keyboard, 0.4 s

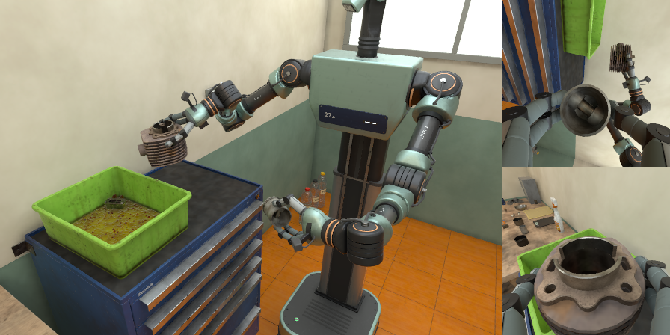R -261 398 988, -82 44 -37, -42 -3 91, 111, tips 0 -62 147, 12 67 146, -12 67 146. L 74 495 706, -66 22 72, -21 -97 11, 45, tips 0 32 144, 12 -30 146, -12 -31 146. Camera 1651, 0 46 89, 100 -1 0

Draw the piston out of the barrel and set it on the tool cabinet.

R> a13 f28 w62 k1 e15 j1 x15 L> d2 f20 w28 i13 q2 l4 x15
